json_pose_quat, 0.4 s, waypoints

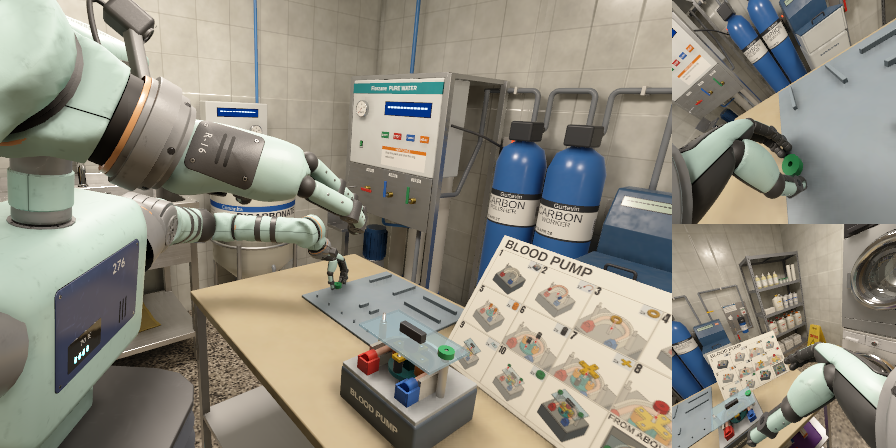R 374 -154 438, 22 80 -56, 96 -29 -4, 81, tips 13 -10 103, 18 89 104, 3 90 105. L 428 595 25, 13 -9 -99, -55 -84 0, 36, tips 13 -15 105, 20 -63 105, 5 -64 106. Base. Camera 402 -474 516, 1 96 -28, 100 0 5
{"right": {"position": [0.374, -0.154, 0.438], "rotation": [0.295, -0.715, -0.518, -0.366], "gripper": 0.081, "thumb": [0.013, -0.010, 0.103], "index": [0.018, 0.089, 0.104], "middle": [0.003, 0.090, 0.105]}, "left": {"position": [0.428, 0.595, 0.025], "rotation": [0.023, 0.955, -0.286, 0.075], "gripper": 0.036, "thumb": [0.013, -0.015, 0.105], "index": [0.020, -0.063, 0.105], "middle": [0.005, -0.064, 0.106]}, "base": [0.000, 0.000, 0.000]}

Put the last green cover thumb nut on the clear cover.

{"right": {"rotation": [0.295, -0.715, -0.517, -0.367]}, "left": {"position": [0.428, 0.595, 0.023], "gripper": 0.029, "thumb": [0.013, -0.019, 0.105], "index": [0.020, -0.059, 0.105], "middle": [0.005, -0.059, 0.106]}}
